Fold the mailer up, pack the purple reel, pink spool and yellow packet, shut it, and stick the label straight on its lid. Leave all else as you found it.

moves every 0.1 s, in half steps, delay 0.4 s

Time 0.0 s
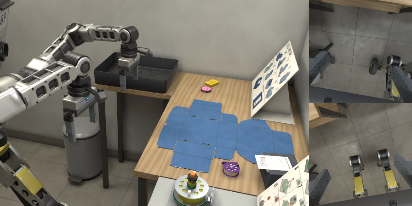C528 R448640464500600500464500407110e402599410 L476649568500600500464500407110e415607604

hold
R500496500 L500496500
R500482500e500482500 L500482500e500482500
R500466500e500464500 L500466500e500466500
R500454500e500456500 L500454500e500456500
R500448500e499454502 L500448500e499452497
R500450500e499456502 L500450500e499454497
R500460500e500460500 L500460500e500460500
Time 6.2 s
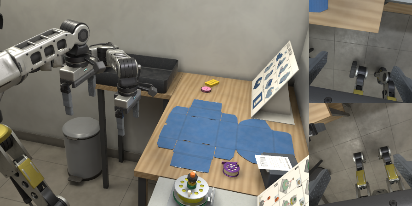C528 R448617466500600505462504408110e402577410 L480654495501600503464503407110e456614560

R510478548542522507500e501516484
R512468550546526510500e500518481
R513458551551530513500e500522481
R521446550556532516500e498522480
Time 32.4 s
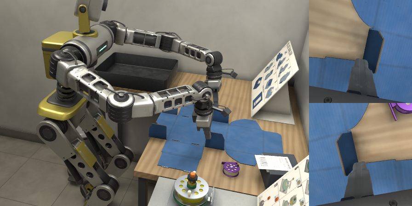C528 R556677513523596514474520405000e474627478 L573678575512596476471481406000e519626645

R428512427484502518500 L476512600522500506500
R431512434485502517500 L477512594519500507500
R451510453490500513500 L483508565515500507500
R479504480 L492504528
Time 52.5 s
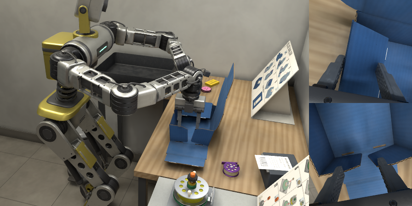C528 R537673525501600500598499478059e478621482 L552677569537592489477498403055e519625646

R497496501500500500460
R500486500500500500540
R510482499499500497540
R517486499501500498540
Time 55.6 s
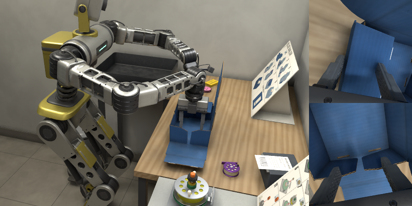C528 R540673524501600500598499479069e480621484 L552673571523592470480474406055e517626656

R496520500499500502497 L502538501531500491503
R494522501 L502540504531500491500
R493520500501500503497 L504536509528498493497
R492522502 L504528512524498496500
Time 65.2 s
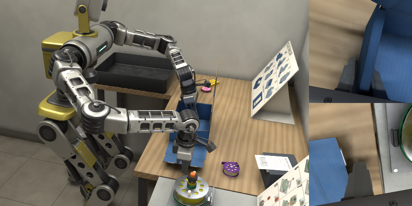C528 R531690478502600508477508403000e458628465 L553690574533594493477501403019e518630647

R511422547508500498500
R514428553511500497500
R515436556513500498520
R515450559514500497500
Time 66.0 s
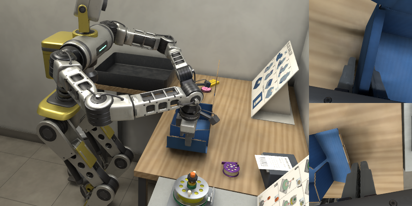C528 R534670492504599516477517404003e462621466 L553690574533594493478501403019e518630647

R517522560513500498522
R515532556e517514518
R514538549501502498514e514512516
R511544532497506486500
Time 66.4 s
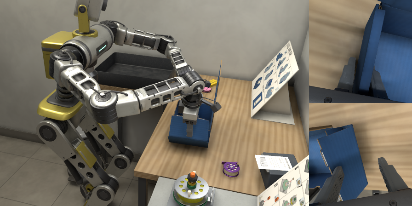C528 R537662505507596526478527406060e466621469 L553690574533594493478501403019e518630647

R506546518493508477500
R502532515493508477500
R505514522494508480473
R508504526490506482500
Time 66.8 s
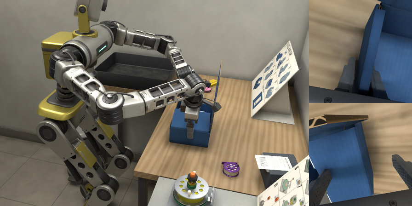C528 R540667519509594533478534409106e470625473 L553690574533594493478501403019e518630647

R507504523483506485460
R505516515475504487476
R503530507468504492500
R502540501465502500500
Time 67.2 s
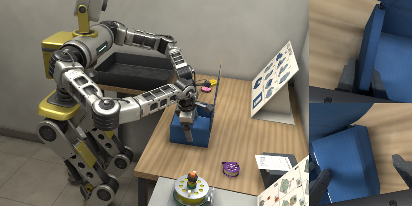C528 R541674523526592528478534409104e465629471 L553690574533594493478501403019e518630647

R499542497465500507500
R500540493467500508500
R499538490472500507500
R499530490478500505497
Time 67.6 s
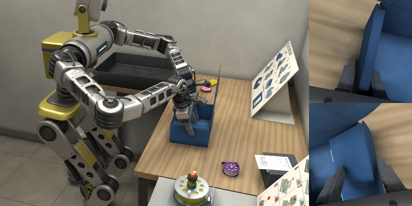C528 R542677527537593510477519405055e469629473 L553690574533594493478501403019e518630647

R497522489481500505500e514496516
R499512490489500503491
R500504493497500501489
R501502491506500499500
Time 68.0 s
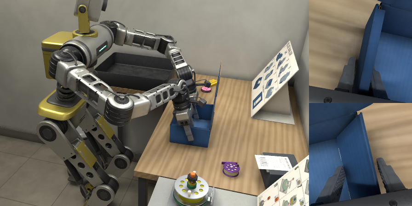C528 R542685526533594488477495403055e475630480 L553690574533594493478501403019e518630647

R500502488511502497482
R500502488517502496500
R500504493517500496490
R501502491509500496490
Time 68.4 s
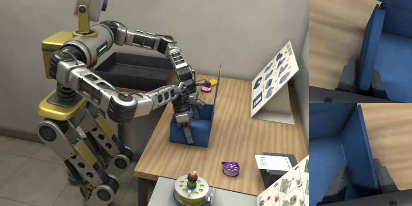C528 R541688525531593480478487403042e477629482 L553690574533594493478501403019e518630647

R501508494503502499491
R501518494500502500492
R503528499500500500495
R503536499499500502495
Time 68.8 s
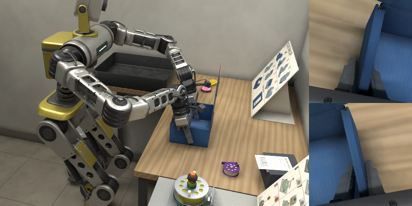C528 R541688523533594491477499403017e472631477 L553690574533594493478501403019e518630647

R502540501
R502542501
L500510500498500499512
R502544501 L500496500
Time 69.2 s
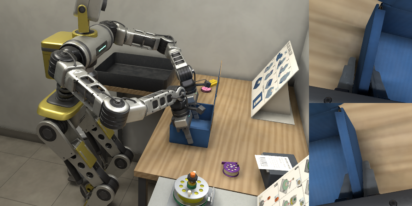C528 R541689522534594492477500403009e471631477 L553690574533594494478501403019e518630647

L497476501
L487442502499502502500
R502544501500502500510 L475414506501502506500
R502546501500502500507 L472406515503500511500e505450519
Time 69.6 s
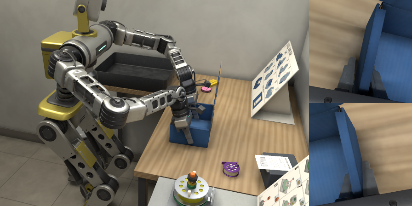C528 R541689522534594492477500403008e471631477 L553690574533594494478501402019e518630647

R502534501500502500511 L474410526502500515504e501450524
R501510498 L490424546496500521500e494462541
R501482498497502501500 L509444562490502527492
R489444503497500501500 L524456560480504528500
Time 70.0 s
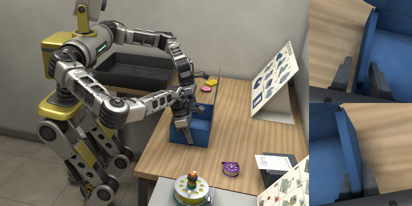C528 R541690523534594492477500403018e471632477 L549678575531595493477501403031e518625649

R472412507499500502500e498458485 L533462549472504523483
R464406501503502507500e496452483 L536468544470502519500
R463412491503500511518e492458483 L538470542468502518492
R467430463503498514500e476464471 L537470539468502518500
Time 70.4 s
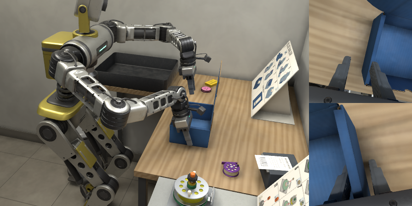C528 R541690523532594493477500403029e471631477 L546663583520598492477496403035e517617658

R473452434503498514532 L537470539468502518491
R486474412501498503500 L537468539469504516500
R501492404499496490525 L535470538472504515500
R513502402498494485500 L521482523482502510500
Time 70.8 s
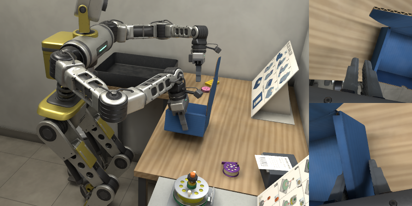C528 R534670522527596493477500403042e470622473 L554654595501595468477469408009e513618669

R524504404496492483511
R544506414497492486500
R565508429497492489500e505500503
R581508449499492494500e537498520
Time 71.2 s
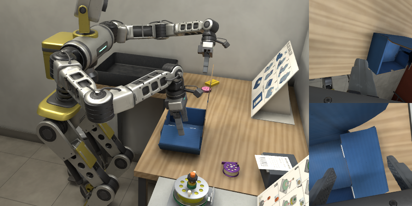C528 R530663505526596495479500402099e459619464 L562647603488584447481445418000e511619671

R591508462499492497500e556502535
R595508467499492497500e570502546
R595510472498492499500e573500557
R591524486498492499500e577504569
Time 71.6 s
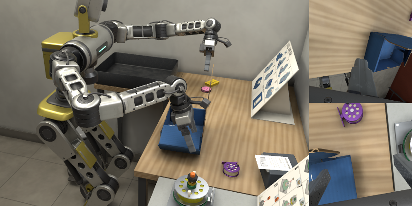C528 R540664486536593495485500401110e454619461 L563646604487582444481443420000e511619671

R583540502498494499500
R556552523498496499500
R530554539
R513536529501500498500
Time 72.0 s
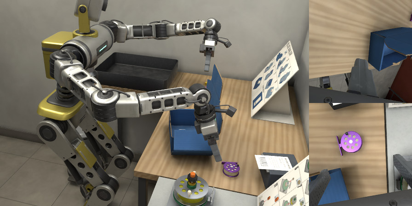C528 R560666478537593497492500400110e468620471 L563646604487582445481443420000e511619671

hold
R501502503
hold
hold
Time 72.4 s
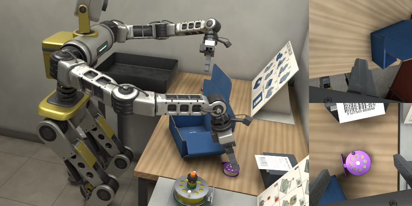C528 R572676481537593498495500400110e480623484 L563646604487582445481443420000e511619671

hold
hold
L499500502
hold
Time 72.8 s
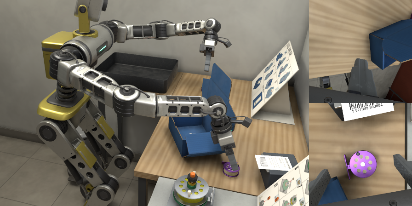C528 R573678483538593498495500400110e480624485 L563646604487582445481443420000e511619671

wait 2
L474508465510488495510
L448516432523474489516
L439518420527470486500
L441516421526470488508e516482474
L440516423526470488500
L439516424525470487508
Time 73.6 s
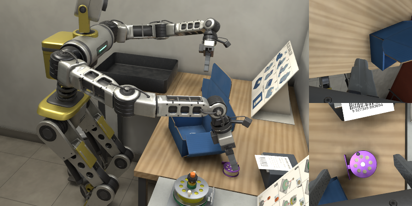C528 R573678483537593498495500400110e480624485 L561647601490584447483446417003e511619672

L440518423526472488500
L442522422526472488500
L457536424529478487500
L475556430531484488500
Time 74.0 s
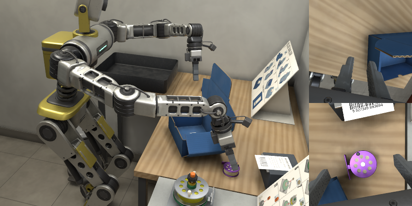C528 R573678483538593498495500400110e480624485 L547651584509594466499466406024e514616667

L496576441528490489500e504512394
L512588458521496489500e497522418
L529594480512498491500e494536456
L536594499505500491497e494542482
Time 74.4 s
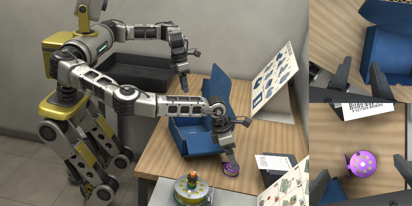C528 R573678483538593498495500400110e480624485 L536655569522597486514482403032e520614644

L529584506501502494497e496538500
L516566505499502497480
L505536503
R501500498 L501516503
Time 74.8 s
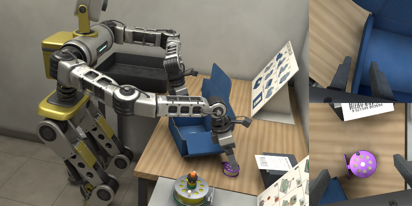C528 R573678483538593498495500400110e480624485 L537675558531595507520501402032e520618626

R505500496501500491500
R508498491504500482500
R511496474504500482500
R513488461502500485490
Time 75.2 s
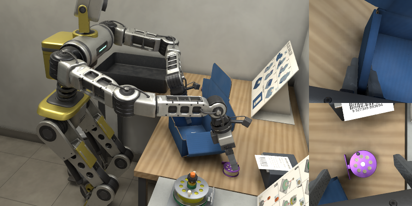C528 R573678483538593498495500400110e480624485 L541688558534594507520500402010e519625625

R506462457 L503508511
R494440468503500499494 L504506521501504503500
R468454511510502506500 L508506533501510503500
R444482552518504513504e465492462 L513506541502514501500
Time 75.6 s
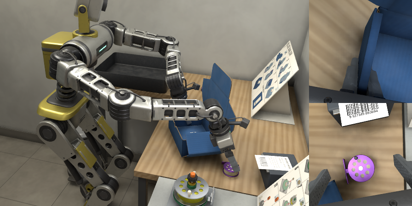C528 R574678481545589500495502400110e477626481 L541688558534594507520500402010e519625625

R433498571520506517500e464494464 L517506545502518501500
R429498576523506516500 L520506548502522501500
R429500576524506517500 L523506547502526501500
R430500575523506519504 L527504545502530501500
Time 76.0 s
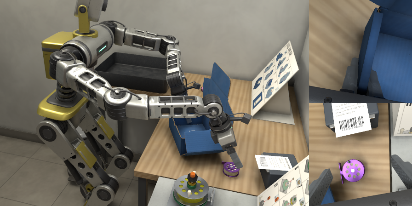C528 R572668475548588503495507400102e473623476 L542688561534594505516500401010e520625629

R432496576523506519500 L527504540502530501500
R431498577524506517500 L524504534502528501500
R436504578523504516500 L519504526502522501500
R443514577521504515500 L515506518502514501500
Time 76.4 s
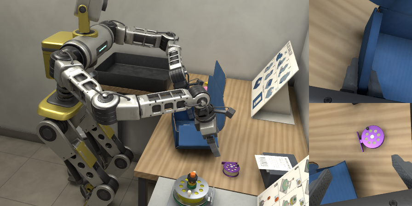C528 R557667491538591516488522403104e465623469 L546688570535594500500500400010e520623641

R467530569517502511500 L509518512502508501500
R489542552510502506500e506516509 L505528508e499506502
R501530529 L500526507
hold
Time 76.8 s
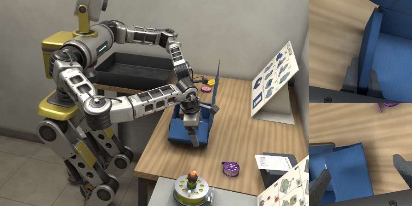C528 R542666508528591530481536409108e460625466 L551688577534594493479500402010e519622650

L500516504
hold
hold
hold
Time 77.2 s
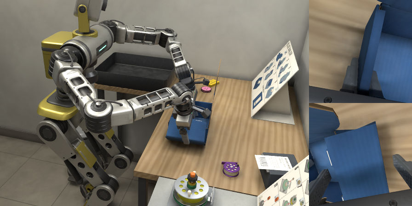C528 R538673519524590537477542412108e460628467 L552690578534594492476500403010e519622651

hold
hold
R501502498
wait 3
R507522516
R511538532 L499516502
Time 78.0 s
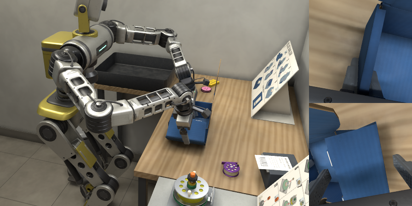C528 R538673519524590537477542412108e460628467 L552690578533594492476501403010e519622651

R510522537501500498500
R509496531500500496500
R509484531498502496500
R510482530495502497500
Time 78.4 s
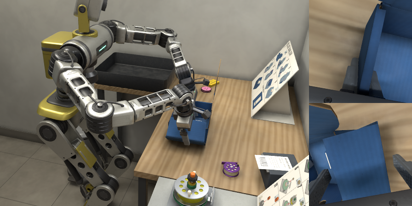C528 R538676521524590537477542412108e461629467 L552690578533594492476501403010e519622650

R508488526493502496500
R506492520490504494488 L499514502500500500500
R506500513490504494500
R503504507490502494473
